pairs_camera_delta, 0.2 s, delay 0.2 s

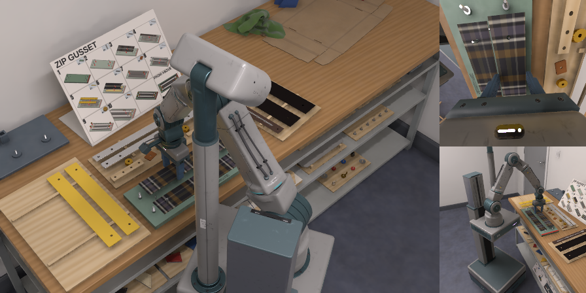R -141 69 1773, -1 69 72, -66 -55 52, 57. Base. Camera 1379, 0 -69 -72

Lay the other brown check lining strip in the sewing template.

position x=+1 y=+3 z=+4 grip=-6 | base forward=+0 left=+0 turn_left=+0.0
